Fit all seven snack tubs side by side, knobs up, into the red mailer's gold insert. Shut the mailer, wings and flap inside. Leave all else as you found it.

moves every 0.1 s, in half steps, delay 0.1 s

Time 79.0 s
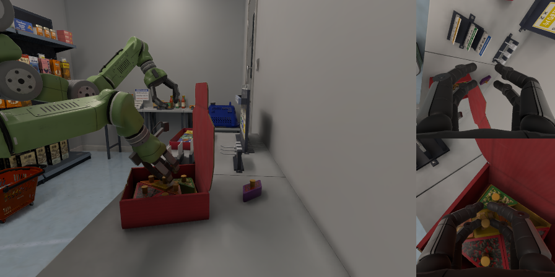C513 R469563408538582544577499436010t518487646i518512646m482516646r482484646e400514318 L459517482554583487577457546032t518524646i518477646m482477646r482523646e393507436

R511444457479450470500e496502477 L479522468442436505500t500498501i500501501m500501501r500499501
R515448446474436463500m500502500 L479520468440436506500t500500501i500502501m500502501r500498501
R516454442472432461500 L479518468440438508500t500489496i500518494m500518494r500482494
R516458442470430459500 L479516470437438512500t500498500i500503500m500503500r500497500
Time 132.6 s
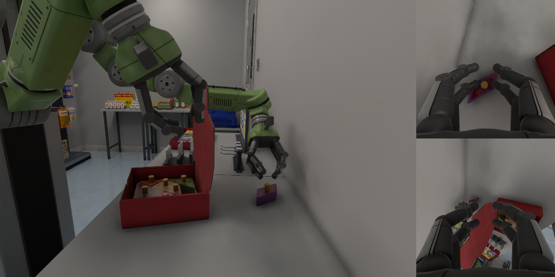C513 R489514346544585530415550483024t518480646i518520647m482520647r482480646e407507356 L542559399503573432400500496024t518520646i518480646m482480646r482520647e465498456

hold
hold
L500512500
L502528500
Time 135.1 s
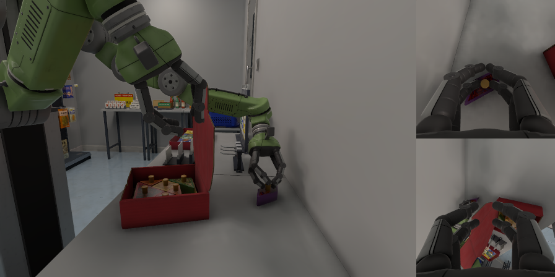C513 R489514346544585530415550483024t518480646i518520647m482520647r482480646e407507356 L543567399502574433400500497000t518507646i518491646m482483646r482515647e468497455

Lt500496498i500506497m500507498r500492498
L496494501t500498498i500504497m500505498r500495498
L496480503t500497499i500504498m500505499r500495499
L500464508500498500500
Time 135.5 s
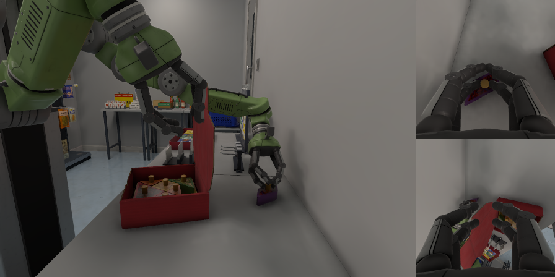C513 R489514346544585530415550483024t518480646i518520647m482520647r482480646e407507356 L543566399502574433400500497000t518506646i518493646m482484646r482513646e468497455

L508460521500486500500
L517466533500476500500r500495498
L521480543500468500500
L524490546498466498500
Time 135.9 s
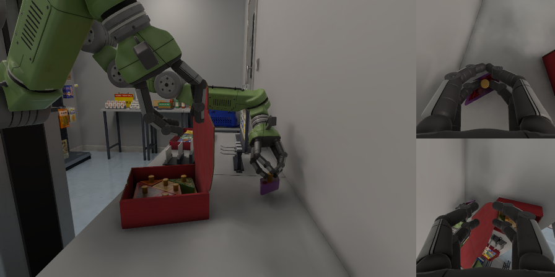C513 R489514346544585530415550483024t518480646i518520647m482520647r482480646e407507356 L545560403508575434401500488000t518506646i518493646m482484646r482514647e465499457

L523502544500464500500
L523508542500466500500
L520516541500466500500
L518524537500470498500
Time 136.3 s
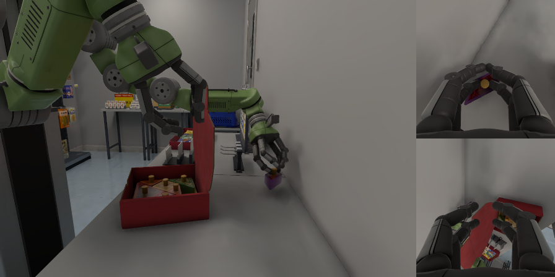C513 R489514346544585530415550483024t518480646i518520647m482520647r482480646e407507356 L551560413526574438408500461000t518506646i518493646m482484647r482513646e459504460

L511528524500478498500
L505526513500486500500
L501516504
hold
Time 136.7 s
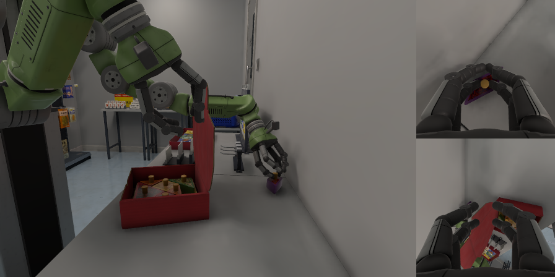C513 R489514346544585530415550483024t518480646i518520647m482520647r482480646e407507356 L554566418534574443414500448000t518506646i518493646m482484647r482513646e456508462

L498498500
L496498501
hold
hold
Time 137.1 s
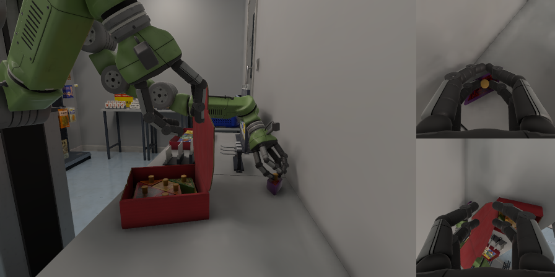C513 R489514346544585530415550483024t518480646i518520647m482520647r482480646e407507356 L554566418535574443415500448000t518506646i518493646m482484647r482513646e456508462

hold
Lt500500499i500502499r500497499
Lt500506500i500496500m500501499r500501500
Lt500512500i500489500m500497499r500505500
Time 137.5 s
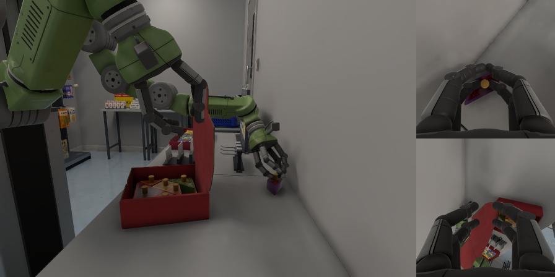C513 R489514346544585530415550483024t518480646i518520647m482520647r482480646e407507356 L554566418535574443415500448000t518507646i518493646m482484647r482513646e456508462

Lt500512501i500487501m500496500r500506500
Lm500496500r500506500
Lt500504500r500503500
Li500498500
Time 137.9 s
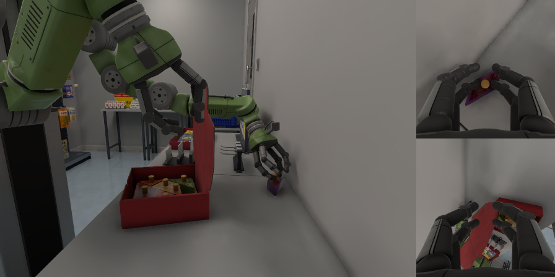C513 R489514346544585530415550483024t518480646i518520647m482520647r482480646e407507356 L554566418535574443415500448022t518519647i518481647m482481646r482520646e456508462

hold
L498490500
L498474500
L492462502497502496500
L483458505491510494500
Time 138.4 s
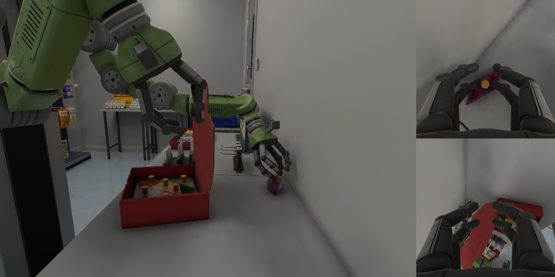C513 R490514346544585530415550483024t518480646i518520647m482520647r482480646e407507356 L554564418535574443415500448024t518520646i518480647m482480646r482520646e456508462

L483464507486514493500
L496472503486514493500
L506490499491512496500
L510512498493508497500
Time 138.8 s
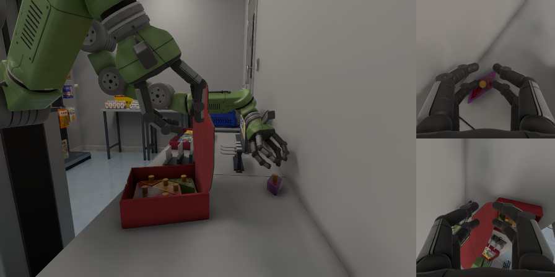C513 R489514346544585530415550483024t518480646i518520647m482520647r482480646e407507356 L552557419534568435411501455024t518520646i518480647m482480646r482520646e454508464

L504520499
hold
hold
hold
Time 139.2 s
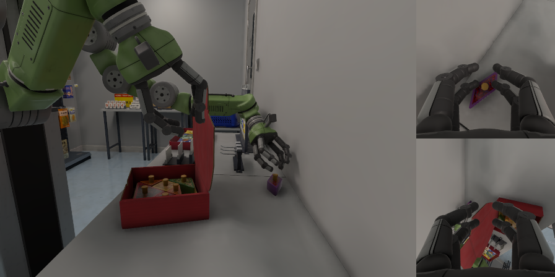C513 R490514346544585530415550483024t518480646i518520647m482520647r482480646e407507356 L554559418532566432409500458024t518520646i518480647m482480646r482520646e457508465

L498498500
hold
hold
hold
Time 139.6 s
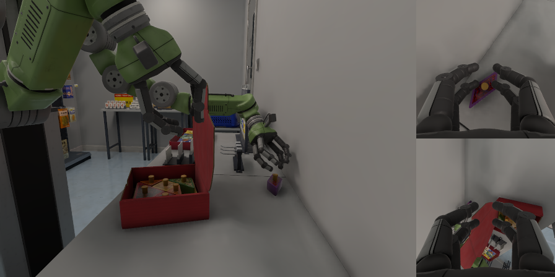C513 R489514346544585530415550483024t518480646i518520647m482520647r482480646e407507356 L554559418532566432409500458024t518520646i518480647m482480646r482520646e457508465

L498512500
L498528502
L498534502
L498528502
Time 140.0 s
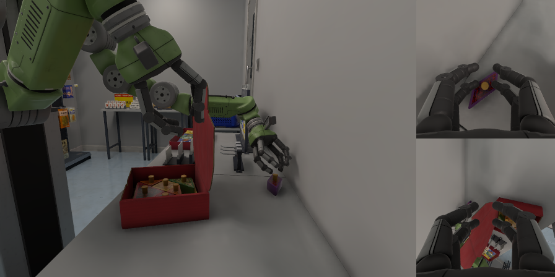C513 R489514346544585530415550483024t518480646i518520647m482520647r482480646e407507356 L554562418532566432409500458024t518520646i518480647m482480646r482520646e458508465

L498516500
hold
hold
L496498501
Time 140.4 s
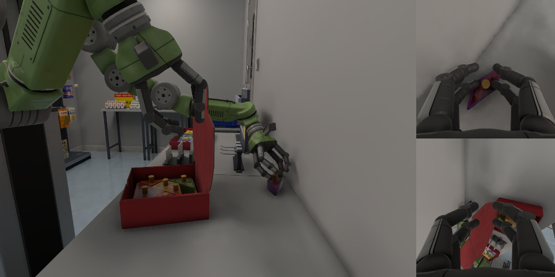C513 R490514346544585530415550483024t518480646i518520647m482520647r482480646e407507356 L554566418532566432409500458024t518520646i518480647m482480646r482520646e458508465

Lt500498500i500503500m500502500r500498500
Lt500495500i500505500m500504500r500496500
Lr500496500
Lt500495500i500505500m500504500r500496500
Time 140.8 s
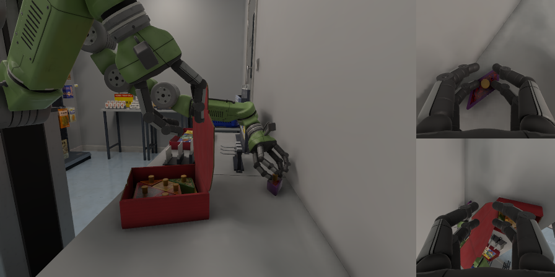C513 R489514346544585530415550483024t518480646i518520647m482520647r482480646e407507356 L554566418532566432409500458020t518518646i518482647m482481646r482519646e458508465

Lt500495500i500505500m500504500r500496500
Li500505500m500504500r500495500
Lt500495500i500505500m500499500r500499500
Lt500495500i500505500m500499500r500501500
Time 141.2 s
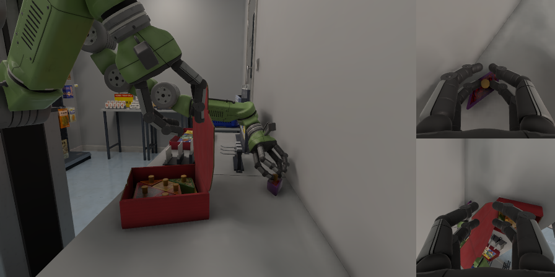C513 R489514346544585530415550483024t518480646i518520647m482520647r482480646e407507356 L554566418532566432409500458010t518513646i518487647m482484647r482515647e458508465

Li500505500
Lt500495500i500505500
Lt500498499i500504498m500505498r500495498
Lt500495498i500508496m500510497r500489497
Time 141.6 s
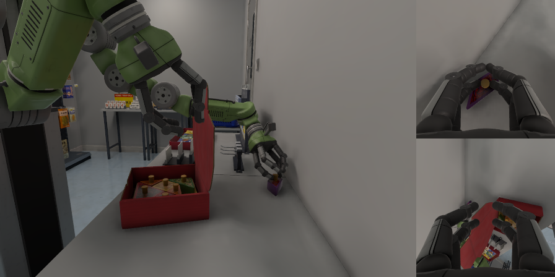C513 R489514346544585530415550483024t518480646i518520647m482520647r482480646e407507356 L554566418532566432409500458000t518507647i518493647m482483647r482516647e458508465

L496496501t500498500i500503500m500505500r500498500
L492482500t500497499i500505499m500503499r500497499
L481470496t500496498i500506498m500504498r500496498
L455470489t500496498
L429476484
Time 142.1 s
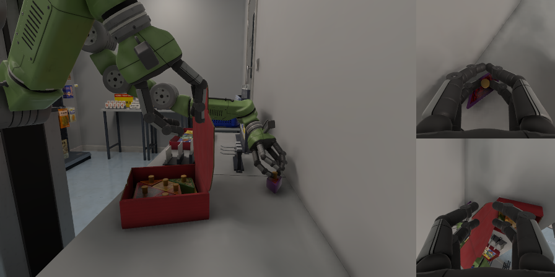C513 R490514346544585530415550483024t518480646i518520647m482520647r482480646e407507356 L553564418532566432409500458000t518506647i518494647m482485647r482515647e456509465

L410484479500502500500
L404492478500506500500
L410508479498514500500
L425518480498520500500t500497499i500505498
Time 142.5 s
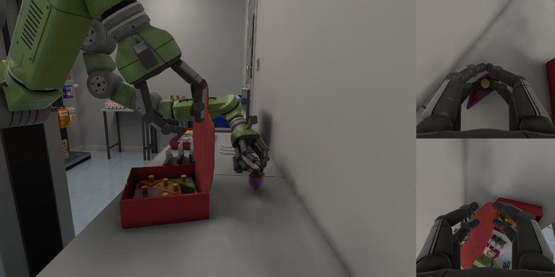C513 R489514346544585530415550483024t518480646i518520647m482520647r482480646e407507356 L538560415532566432409501458000t518506647i518494647m482485646r482514646e439518464

L451526487498518500500
L476528495500512500500
L490520500t500497498
L496506501i500504498
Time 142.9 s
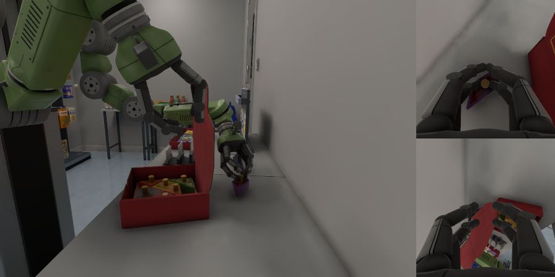C513 R489514346544585530415550483024t518480646i518520647m482520647r482480646e407507355 L525565411524566428405501469000t518507647i518494647m482485646r482514646e433521464

hold
hold
Li500504498
Lt500498499m500504499
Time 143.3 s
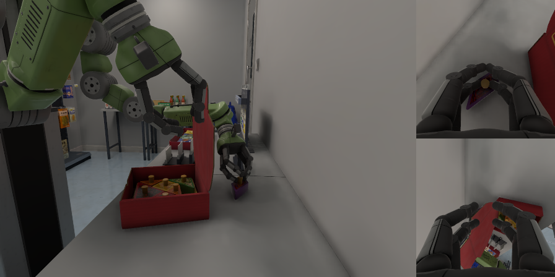C513 R489514346544585530415550483024t518480646i518520647m482520647r482480646e407507356 L524566411523566428405501470000t518507646i518494647m482485646r482514646e433521464

Lt500502499i500499498m500502499r500498499
Lt500509500i500491500m500498500r500503500
Lt500513500i500486500m500495500r500505500
Lt500512501i500487501r500505500
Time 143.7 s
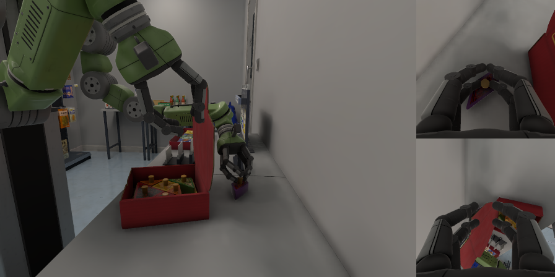C513 R489514346544585530415550483024t518480646i518520647m482520647r482480646e407507356 L524566411523566428405501470001t518509646i518492646m482484646r482515646e433521464

hold
L498496500t500502500
L498480500
L498464502t500499500
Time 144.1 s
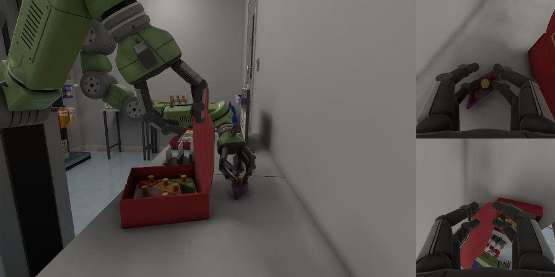C513 R489514346544585530415550483024t518480646i518520647m482520647r482480646e407507356 L524566411523566428405501470025t518521647i518480647m482480646r482520646e433521464

L502454508498502500500
L502460510496502501500
L499482504498502500500i500501500
L495504493500502502500
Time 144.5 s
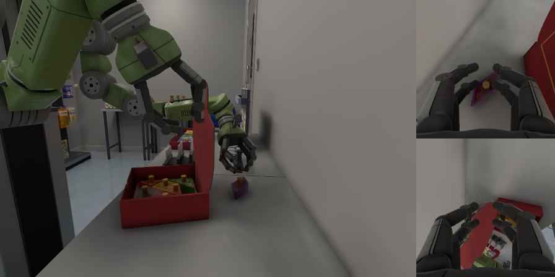C513 R489514346544585530415550483024t518480646i518520647m482520647r482480646e407507356 L525558412523565427404500470025t518520646i518479647m482480646r482520646e433519465

L495510493
hold
hold
L498498500
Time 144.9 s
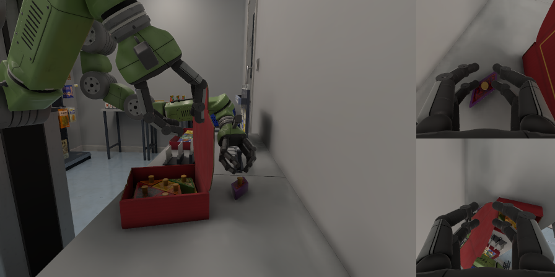C513 R489514346544585530415550483024t518480646i518520647m482520647r482480646e407507356 L524559411521565427404499471024t518520646i518480647m482480646r482520646e434519464

L498500500
L498514500
L500526498
L500532498
L500528500
